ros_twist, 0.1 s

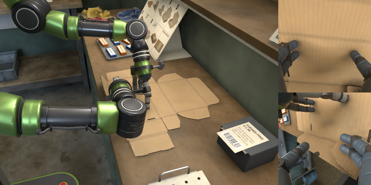R 464 -52 72, 15 71 -69, 10 -71 -70, 60, tips 0 -39 145, 12 38 147, -12 37 147. L 556 12 18, 0 1 -100, 0 -100 -1, 101, tips 0 60 146, 12 -58 147, -12 -58 147. Base. Camera 343 -656 554, 23 77 -60, 96 -29 0

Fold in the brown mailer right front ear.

right_twist: {linear: {x: 0.070, y: -0.112, z: 0.026}, angular: {x: 0.00, y: 0.00, z: 0.00}}
right_gripper: {position: 0.043}
right_thumb: {thumb_x: 0.000, thumb_y: 0.061, thumb_z: 0.000}
right_index: {index_x: 0.000, index_y: -0.058, index_z: 0.000}
right_middle: {middle_x: 0.000, middle_y: -0.064, middle_z: 0.000}
left_twist: {linear: {x: 0.000, y: 0.000, z: 0.000}, angular: {x: 0.00, y: 0.00, z: 0.00}}
left_gripper: {position: 0.086}
left_thumb: {thumb_x: 0.000, thumb_y: 0.000, thumb_z: 0.000}
left_index: {index_x: 0.000, index_y: 0.000, index_z: 0.000}
left_middle: {middle_x: 0.000, middle_y: 0.000, middle_z: 0.000}
cmd_vel: {linear: {x: 0.000, y: 0.000}, angular: {z: 0.00}}
